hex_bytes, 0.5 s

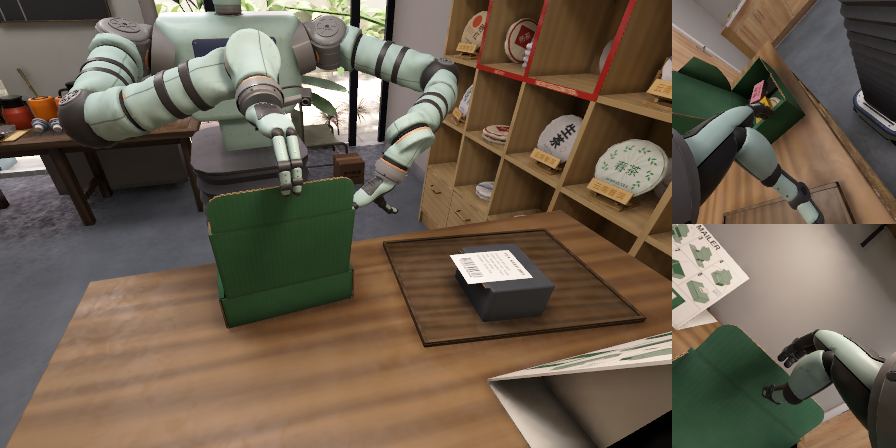R -63 206 404, 12 93 -35, 30 -37 -88, 39, tips 13 14 104, 18 65 106, 4 65 105. L 65 402 603, 11 99 4, 90 -11 42, 81, tips 13 31 89, 18 -110 90, 4 -114 88. Base. Camera 1336, 0 55 83, 100 0 0

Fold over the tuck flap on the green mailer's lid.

7FC7FF802800800800B7D7FE8637FF80077F8008027987FC8007FC7FF8008008000008008008008008008007FD83680F800800800
